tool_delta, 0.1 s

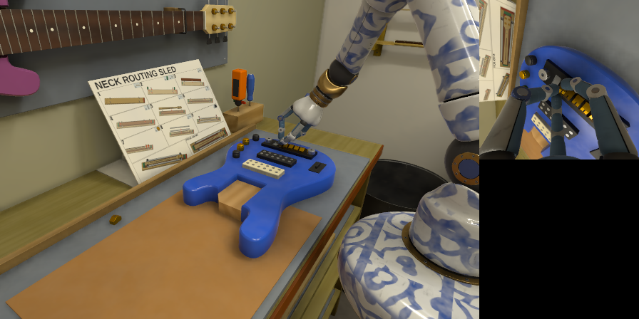R 142 373 875, -52 84 16, 66 52 -54, 11, tips 0 -8 143, 16 3 146, -16 4 146. Base. Camera 459, 1 45 89, 100 -3 0

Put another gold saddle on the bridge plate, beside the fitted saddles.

R500498502486504499489t500500500i488499495m511499495 B500500500
